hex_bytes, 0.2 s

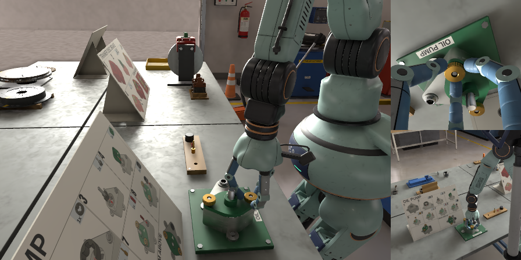R 128 377 448, 0 100 0, -76 0 -65, 26, tips 0 -21 146, 18 10 146, -18 11 146. Base. Camera 456, 1 45 90, 100 -2 0

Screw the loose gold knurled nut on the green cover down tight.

8008008007FE8017F3F3D8007DE8017DF7EA8158277F5815800800800
